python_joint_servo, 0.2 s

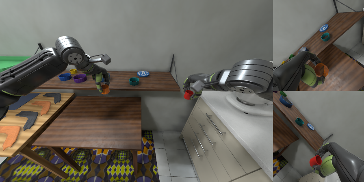R joints 117 69 -90 129 67 -76 52, 456 -256 1188, 29 -10 -95, 95 16 27, 28, tips 16 23 124, 24 67 126, 6 66 125, -10 43 56, -22 42 51. L joints 99 45 -70 104 75 -90 48, 509 166 1189, -1 0 -100, -99 15 1, 39, tips 15 -18 124, 23 -73 125, 6 -71 125, -10 -43 56, -22 -42 51. Torso joints 458. Base. Head 0 35. Camera 107 -6 1445, 82 0 -57, 0 -100 0
right.servo_j([2.038, 1.202, -1.574, 2.255, 1.170, -1.333, 0.908])
right.gripper.move(0.028)
right.move_thumb(0.016, 0.023, 0.124)
right.move_index(0.024, 0.067, 0.126)
right.move_middle(0.006, 0.066, 0.125)
right.move_ring(-0.010, 0.043, 0.056)
right.move_little(-0.022, 0.042, 0.051)
left.servo_j([1.733, 0.791, -1.223, 1.818, 1.312, -1.572, 0.844])
left.gripper.move(0.039)
left.move_thumb(0.015, -0.018, 0.124)
left.move_index(0.023, -0.073, 0.125)
left.move_middle(0.006, -0.071, 0.125)
left.move_ring(-0.010, -0.043, 0.056)
left.move_little(-0.022, -0.042, 0.051)
torso.move(0.458)
base.move(0.000, 0.000, 0.000)
head.move(0.001, 0.611)

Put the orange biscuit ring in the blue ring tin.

right.servo_j([2.041, 1.180, -1.574, 2.254, 1.167, -1.344, 0.923])
right.gripper.move(0.014)
right.move_thumb(0.017, 0.032, 0.123)
right.move_index(0.023, 0.061, 0.125)
right.move_middle(0.006, 0.063, 0.124)
right.move_ring(-0.010, 0.043, 0.057)
left.servo_j([1.727, 0.807, -1.220, 1.818, 1.316, -1.564, 0.832])
left.gripper.move(0.024)
left.move_thumb(0.016, -0.027, 0.123)
left.move_index(0.023, -0.068, 0.125)
left.move_middle(0.006, -0.068, 0.124)
base.move(0.015, 0.022, -0.003)
head.move(0.001, 0.613)
